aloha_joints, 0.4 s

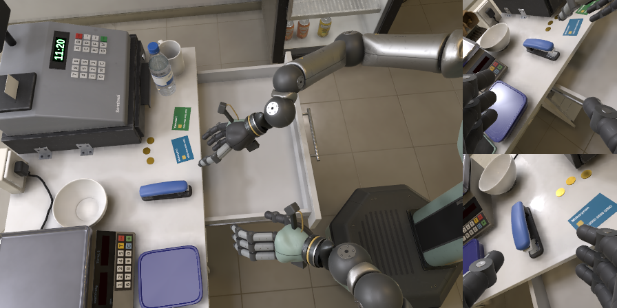R joints 52 36 -42 99 -53 -54 -140, 742 -175 929, 80 10 -59, -24 -85 -47, 75, tips 0 -47 145, 23 45 147, 0 45 147, -23 45 147. L joints 74 46 -62 116 -55 -28 163, 642 62 1015, 68 -49 -55, -73 -51 -46, 90, tips 0 55 145, 23 -53 147, 0 -53 147, -23 -53 147. Torso joints 642. Camera 682 257 1855, 0 -41 -91, -100 8 -3
[1.289, 0.808, -1.083, 2.030, -0.966, -0.493, 2.844, 0.72, 0.000, 0.055, 0.145, 0.023, -0.053, 0.147, 0.000, -0.053, 0.147, -0.023, -0.053, 0.147, 0.906, 0.634, -0.731, 1.728, -0.929, -0.938, -2.451, 0.59, 0.000, -0.047, 0.145, 0.023, 0.045, 0.147, 0.000, 0.045, 0.147, -0.023, 0.045, 0.147, 0.642]

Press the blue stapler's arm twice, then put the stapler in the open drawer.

[1.089, 0.632, -0.875, 2.002, -1.086, -0.778, 3.026, 0.72, 0.000, 0.055, 0.145, 0.023, -0.053, 0.147, 0.000, -0.053, 0.147, -0.023, -0.053, 0.147, 1.105, 0.480, -0.906, 1.505, -0.851, -1.003, -2.679, 0.60, 0.000, -0.047, 0.145, 0.023, 0.046, 0.147, 0.000, 0.046, 0.147, -0.023, 0.046, 0.147, 0.640]
